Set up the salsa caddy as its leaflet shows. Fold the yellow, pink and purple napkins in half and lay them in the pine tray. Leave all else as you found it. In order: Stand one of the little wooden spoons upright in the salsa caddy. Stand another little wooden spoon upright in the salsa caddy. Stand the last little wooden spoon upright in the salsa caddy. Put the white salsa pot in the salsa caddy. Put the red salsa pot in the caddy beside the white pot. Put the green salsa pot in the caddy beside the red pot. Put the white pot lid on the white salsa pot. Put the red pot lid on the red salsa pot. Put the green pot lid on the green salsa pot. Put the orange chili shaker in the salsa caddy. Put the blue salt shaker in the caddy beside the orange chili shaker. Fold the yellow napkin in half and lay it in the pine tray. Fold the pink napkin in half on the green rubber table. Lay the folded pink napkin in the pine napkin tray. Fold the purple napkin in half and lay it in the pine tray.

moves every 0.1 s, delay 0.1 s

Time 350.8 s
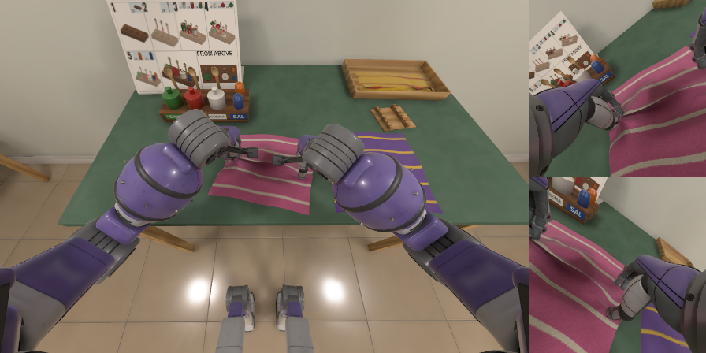C560 R523604317500600500513500599048t515516624i521579625m504578625r488579622e580587259 L476602323501600500499500400000t517445618i522439625m505452622r488447622e420589261 E500560

R500509502
R501508501
R500506500
hold
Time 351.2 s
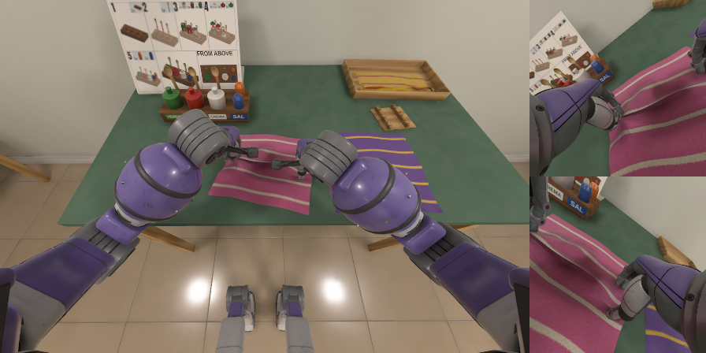C560 R523608318500600500513500599048t515515624i521579625m504579625r488579622e581588258 L476602323501600500499500400000t517445618i522439625m505452622r488447622e420589261 E500560

hold
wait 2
R500501501
R500502501
R500504500
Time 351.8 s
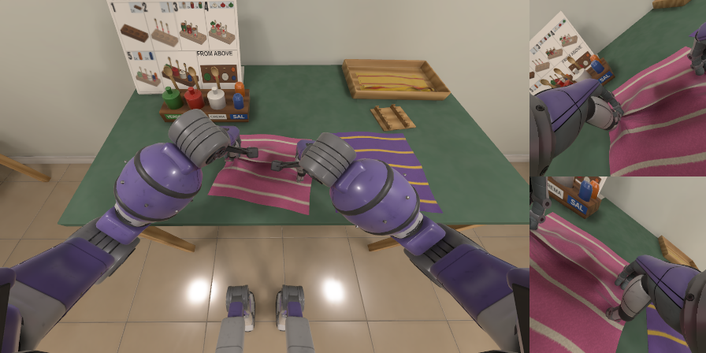C560 R523609318500600500512500599048t515515624i521579625m504579625r488579622e581588258 L476602323501600500499500400000t517445618i522439625m505452622r488447622e420589261 E500560

R500504500
R501504500
R501505500
hold
R500504499
Rm500501501
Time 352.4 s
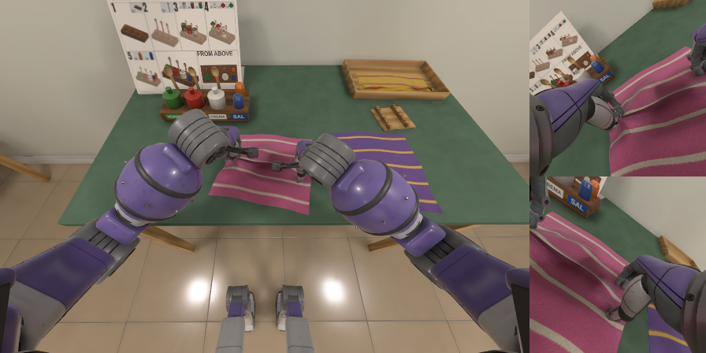C560 R523609318500600500513500599049t515515624i521579625m504578625r488579622e581588257 L476602323501600500499500400000t517445618i522439625m505452622r488447622e420589261 E500560

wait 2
Rt500501501
Rm501501501
hold
R501504500
Rm500502500
hold
Rt500506499i500495500m500495500r500494500
Rt500512499i500489500m500488500r500488500
